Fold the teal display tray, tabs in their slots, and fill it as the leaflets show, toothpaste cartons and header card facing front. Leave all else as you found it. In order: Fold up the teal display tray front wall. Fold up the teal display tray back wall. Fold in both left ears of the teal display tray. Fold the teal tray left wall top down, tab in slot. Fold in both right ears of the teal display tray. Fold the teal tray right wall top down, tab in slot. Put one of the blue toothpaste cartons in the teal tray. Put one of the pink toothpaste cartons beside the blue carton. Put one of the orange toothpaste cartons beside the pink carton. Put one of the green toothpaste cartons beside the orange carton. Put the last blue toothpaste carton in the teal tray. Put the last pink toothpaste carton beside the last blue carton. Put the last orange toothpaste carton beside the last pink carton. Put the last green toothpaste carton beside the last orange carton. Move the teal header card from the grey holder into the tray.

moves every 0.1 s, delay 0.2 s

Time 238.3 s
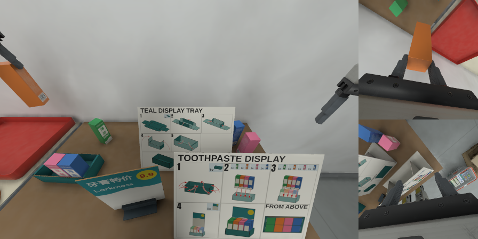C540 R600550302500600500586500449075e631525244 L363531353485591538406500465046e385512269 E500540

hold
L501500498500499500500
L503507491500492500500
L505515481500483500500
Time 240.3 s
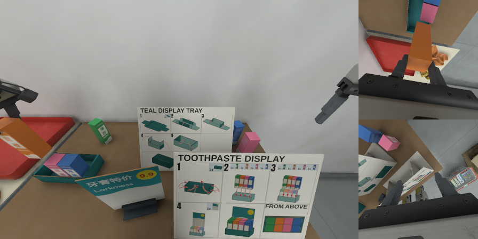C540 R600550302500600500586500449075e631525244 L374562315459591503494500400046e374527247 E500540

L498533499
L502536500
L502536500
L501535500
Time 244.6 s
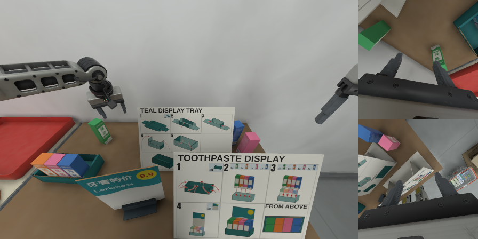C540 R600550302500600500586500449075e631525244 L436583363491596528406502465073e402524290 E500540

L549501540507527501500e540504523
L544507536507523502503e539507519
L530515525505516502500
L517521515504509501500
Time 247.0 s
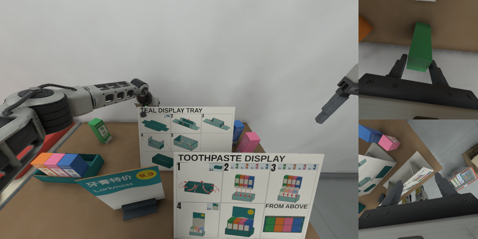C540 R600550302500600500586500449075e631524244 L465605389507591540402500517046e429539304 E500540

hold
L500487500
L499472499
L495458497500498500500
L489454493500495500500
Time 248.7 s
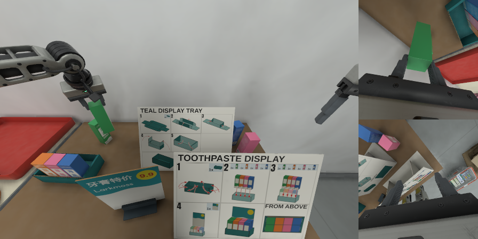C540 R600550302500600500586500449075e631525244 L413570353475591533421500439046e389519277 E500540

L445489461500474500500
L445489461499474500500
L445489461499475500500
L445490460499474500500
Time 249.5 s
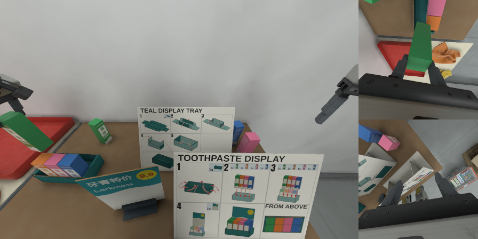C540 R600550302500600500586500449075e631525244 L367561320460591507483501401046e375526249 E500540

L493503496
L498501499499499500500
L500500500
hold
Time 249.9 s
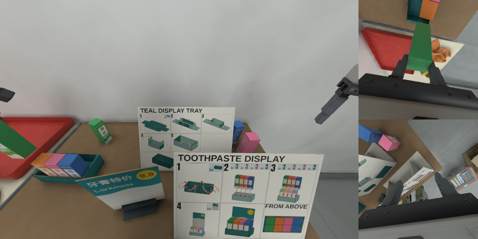C540 R600550302500600500586500449075e631525244 L360562315459591502496500400046e374528244 E500540

L501502500
L500513501
L500525501
L501532500500501500500
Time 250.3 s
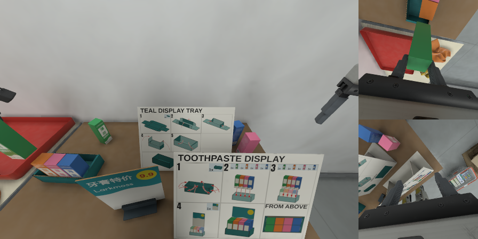C540 R600550302500600500586500449075e631525244 L360564315459591502496500400046e374528244 E500540

L502534500
L503535500
L503535500
L503533500
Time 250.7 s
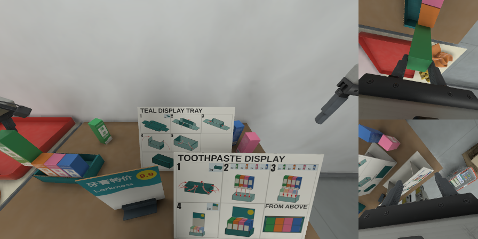C540 R600550302500600500586500449075e631525244 L360578315459591502495500400046e373531243 E500540

L502530500
L501528499
L500527498
L500526497
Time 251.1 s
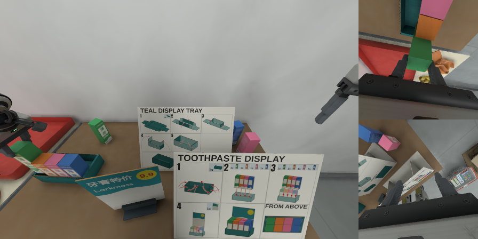C540 R600550302500600500586500449075e631525244 L361591315459591502495500400046e373532243 E500540

L500525497
Re499500500 L500518498e501498503
L500511499
L500506501
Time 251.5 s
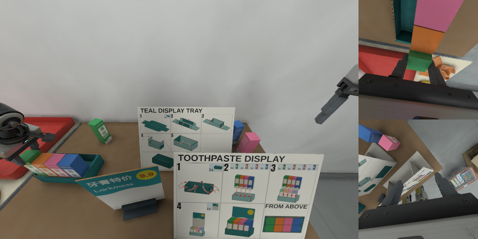C540 R600550302500600500586500449075e631525244 L361603314459591502495500400046e374533244 E500540

L500506499
L500503500
hold
hold
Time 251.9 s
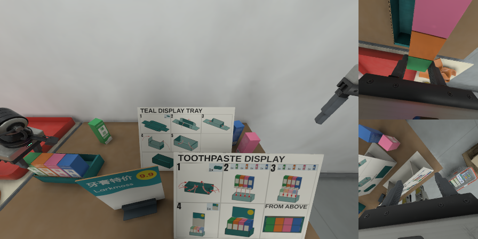C540 R600550302500600500586500449075e631525244 L361605314459591502495500400046e374532245 E500540

L500501500500500500510
L500501500500500500508
hold
hold
hold
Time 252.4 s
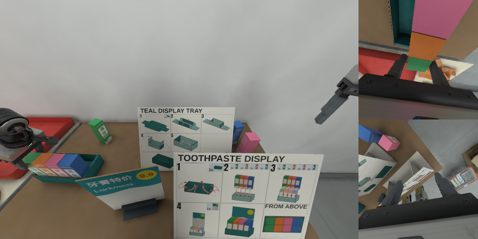C540 R600550302500600500586500449075e631525244 L361605314459591502495500400054e374532245 E500540

hold
R498503505500508500500 L501488499499502500500
R496507510500518500500 L503474499497507500500
R494511515500529501500 L508463499492518498500
R493513519500537501500 L512458497487529497500
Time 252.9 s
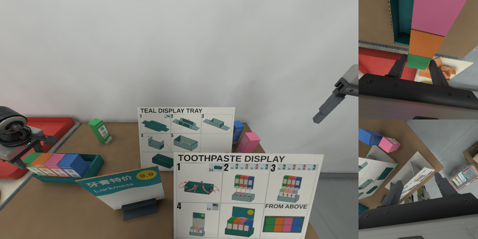C540 R599551304500600500579500439075e631524246 L362600314460591502490498400054e373532243 E500540

R492515522500541501500 L514462496485536497500
R491515523499542501500 L515469496485538497503
R492515523499542500500 L516475496485538497500
R492515522500541500500e494493515 L515479497486539497504
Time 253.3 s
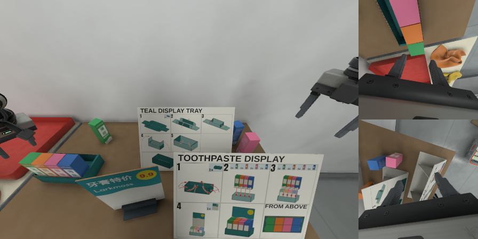C540 R595558313498600499533500406075e629523252 L367584312465594502445481419056e373532240 E500540

R492515521500541501500 L515482496486539497500
R491514522500542501500 L515483496487539496500
R491515522499542500500 L516484496488539496500
R492515522499541500500 L515485496488539497504
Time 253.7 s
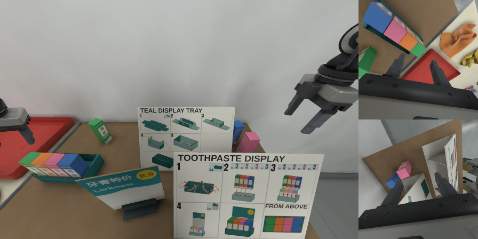C540 R593563321498600499480499402075e627520257 L373576311469595502413473460060e373531240 E500540

R492514522499541501500 L515486496488540497500
R492514522499541501500 L516487497489540496503
R492515522499542500500e489496518 L516488497490540496500
R492515522499542500500 L515488496491540496500
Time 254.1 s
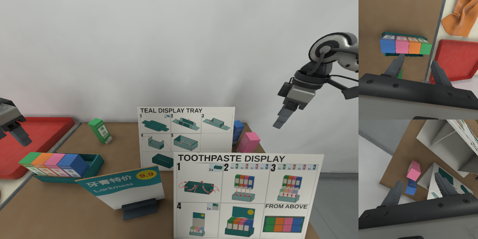C540 R589569330496600499427496431075e623520266 L380570309476597501405476520067e373530240 E500540

R491515522499541500500 L515488496492540496500
R491516522498541500500 L515489496492540497504
R492515522498541500500 L516489497492540497500
R492515522499541500500 L515489496493540496500
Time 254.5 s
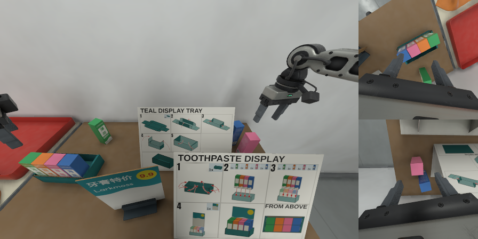C540 R585576340496600499401496486075e618519274 L386565307482598502432486572071e373530241 E500540

R492516522499542500500e484501518 L515488496494541496500e502495501
R492516522498542500500 L515488496494541496504e501493501
R492515522498541500500 L515488497495541496500
R492517522498541500500 L516489496496540496500
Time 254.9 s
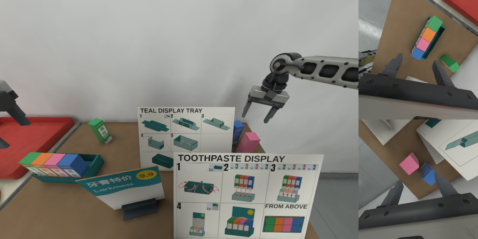C540 R581583351495600498415496552075e610520284 L394559306489599501492498600075e373527242 E500540

R491518522498541500500 L516489496496540496500
R492518521498539500500 L515488496497541496500
R494515516498530500500 L515489496498541496500
R496511510499519500500 L515489496498540496500
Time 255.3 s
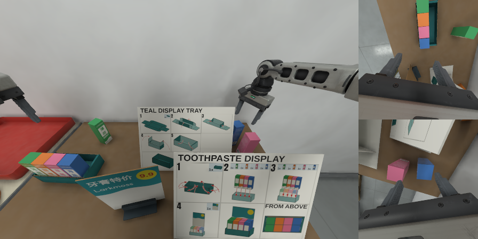C540 R578590359494600498453499588075e603523290 L400555304494600500543502590075e374526243 E500540

R498506504500509500500 L512491497499533497500
L509493498499523498500
L505497499500512499500
hold
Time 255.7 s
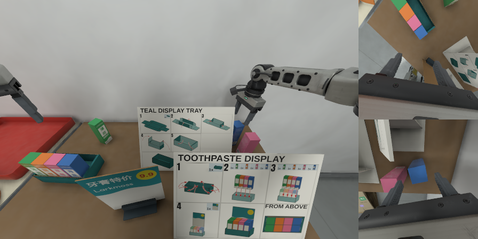C540 R577594362493600498476500597075e598526295 L405550303500600500584500553075e374525245 E500540

hold
hold
R500510500
R500519500
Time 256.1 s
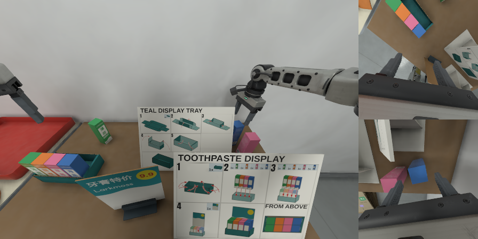C540 R577594362493600498476500597075e598526294 L406550303500600501586500550075e374525245 E500540

R499524500
R499522500500501500500
R499518499
R500511500
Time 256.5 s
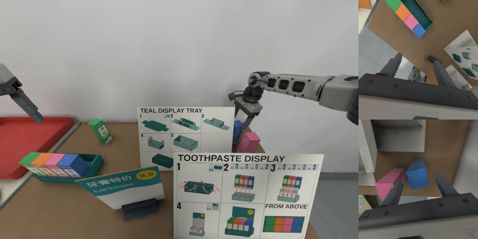C540 R577603362493600498476500597075e597530295 L406550303500600501586500551075e374525245 E500540

hold
R500501500
R500500500500500500466
R500500500
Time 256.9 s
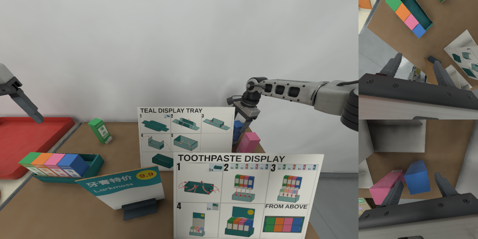C540 R577606362493600498477500597075e597532296 L406550303500600501586500551075e374525245 E500540

hold
hold
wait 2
R500487500
R500471500
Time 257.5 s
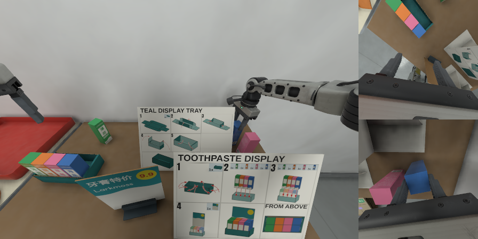C540 R577606362493600499477500597046e597532296 L406550303500600501586500551075e374525245 E500540

R500451500
R500439499
R500433500e498468497
R500434500
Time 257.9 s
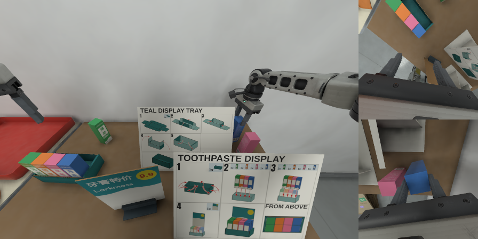C540 R576591362493600499477500597046e598523294 L406550303500600501586500551075e374525245 E500540

R499434501
R499434500500499500500
R498434499500496500500
R494436498500491500500
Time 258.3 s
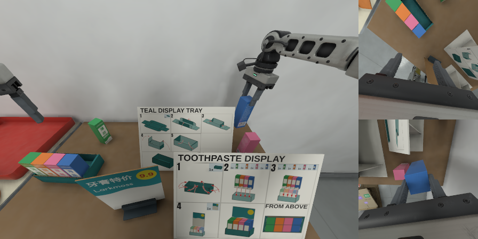C540 R576566362493600498477500597046e596514293 L406550303500600501586500551075e374525245 E500540

R487443496501481500500
R480452493501471500500
R476465491501465501500
R473477491501461501500
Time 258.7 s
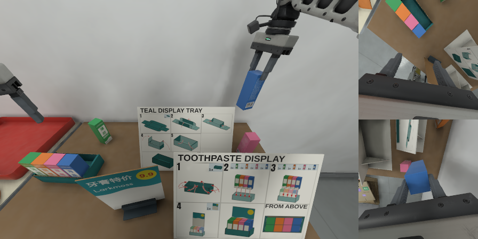C540 R573537361493600498457499590046e585502294 L406550303500600501586500551075e374525245 E500540

R473487490502459501500
R472493489501458502500
R472498489501458502500
R472501490500457502500
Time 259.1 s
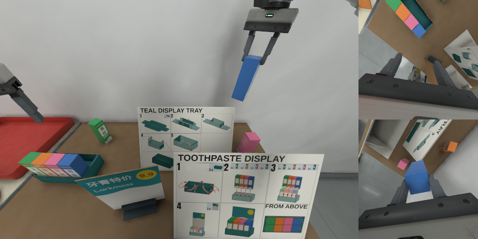C540 R561528357494600496415497552046e582499294 L406550303500600501586500551075e374525245 E500540

R472503490500457502500
R471504489500458502500e493499502
R472504489500458502500e491496501
R473503489499458502500e488494501
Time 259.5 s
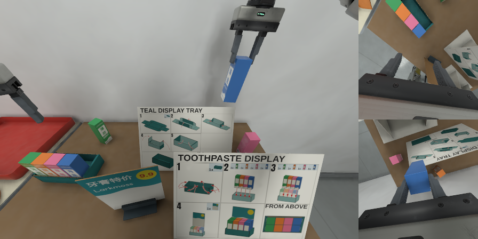C540 R549528352495600493401494491046e579499295 L406550303500600501586500551075e374525245 E500540

R472503490499458501500
R473503490499459501500e486497502
R478504492499466501500e488496500
R485502494499476501500e491497500
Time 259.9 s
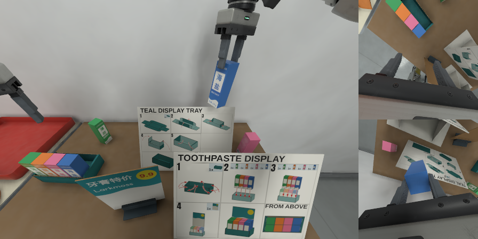C540 R537530348499599489425492435046e574497295 L406550303500600501586500551075e374525245 E500540

R493500497500487501500e496499500
hold
R500500500 L500499500
hold
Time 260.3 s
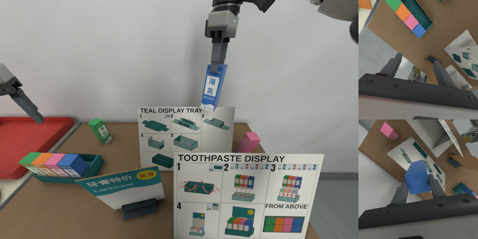C540 R532531346501599488448491415046e571496295 L406550303500600501586500551075e374525245 E500540

R500500500499500500500 B499500500
B493500499
R500499499500500500500 B483500499
B471500499
